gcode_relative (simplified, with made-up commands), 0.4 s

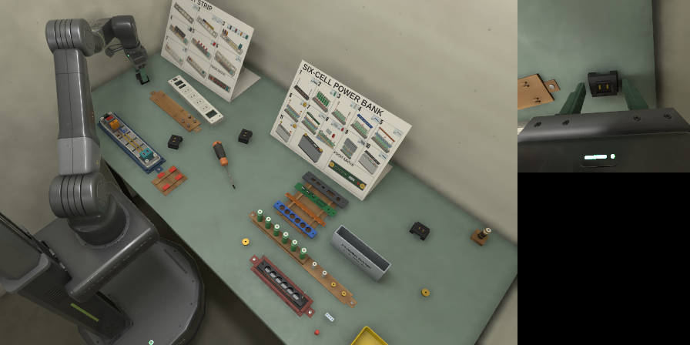R 552 483 853, 0 0 -100, 19 98 0, 60. Base. Camera 31 -693 1944, 39 38 -84, 70 -72 1

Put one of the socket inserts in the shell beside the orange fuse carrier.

G91 G1 X-0.5 Y-0.3 Z-5.2 A0.0 B0.0 C0.0 S32.0
